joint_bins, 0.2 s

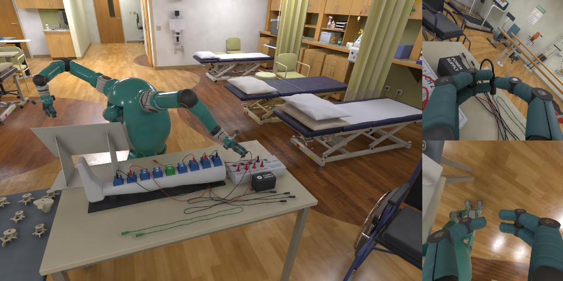R joints 115 98 -98 120 -71 83 -48, 370 -342 259, -1 2 -100, 0 -100 -2, 19, tips 0 -18 130, 12 17 131, -12 18 130. L joints -41 118 -77 116 -20 -80 -19, -116 797 206, 9 95 -29, 85 7 52, 2, tips 0 11 128, 12 -8 130, -12 -9 129. Torso joints 474. Base. Camera 865 1336 912, -69 -54 -49, -63 78 2

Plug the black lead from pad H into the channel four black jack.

128 128 128 128 128 128 128 38 128 128 128 128 128 128 128 128 128 126 101 129 119 123 84 79 1 128 128 128 128 128 128 128 128 128 128 128 128 128
